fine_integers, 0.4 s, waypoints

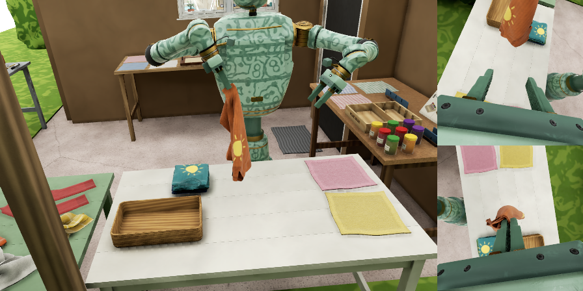R 489 -169 1337, 9 43 -90, 99 5 12, 4. L 497 160 1253, 2 -64 -76, -100 -4 1, 60. Base. Camera 1668 -267 1736, -88 4 -48, 7 100 -5
48853,-16908,133706,-19389,-20953,-5660,371,49702,16016,125290,18546,-17749,6647,6001,0,0,0

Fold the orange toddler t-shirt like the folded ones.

49564,-13557,132629,-19458,-20891,-5682,0,48982,17691,123601,16357,-16117,8820,6001,-2,-20,-2
